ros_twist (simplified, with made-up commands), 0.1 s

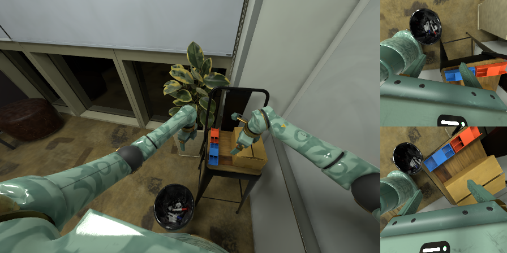R 541 -103 998, 21 18 -96, 95 -29 16, 110. L 526 147 927, -1 1 -100, 95 -32 -1, 82. Base. Head 15 45. Camera 112 22 1490, 68 19 -71, 26 -97 0

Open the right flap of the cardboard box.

right_twist: {linear: {x: 0.157, y: -0.084, z: 0.026}, angular: {x: 0.09, y: -0.24, z: -1.48}}
right_gripper: {position: 0.095}
left_twist: {linear: {x: 0.012, y: -0.025, z: 0.005}, angular: {x: -0.07, y: -0.04, z: -0.42}}
left_gripper: {position: 0.082}
cmd_vel: {linear: {x: 0.000, y: 0.000}, angular: {z: 0.00}}
head: {pan: 0.00, tilt: 0.00}
